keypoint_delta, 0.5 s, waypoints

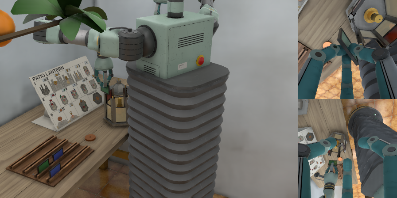R 72 346 1683, 0 100 0, 40 0 -92, 44, tips 0 -30 147, 26 15 147, -26 15 146. L -213 625 1480, -2 100 5, 69 -2 73, 1, tips 0 11 146, 6 -5 145, -5 -5 146. Base. Camera 854, 1 43 90, 100 -1 0

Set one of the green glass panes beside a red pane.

R500500499498500505502500497t500500499i500500500m500500500 L518517514514500515485501498t500478486i477514482m521516482
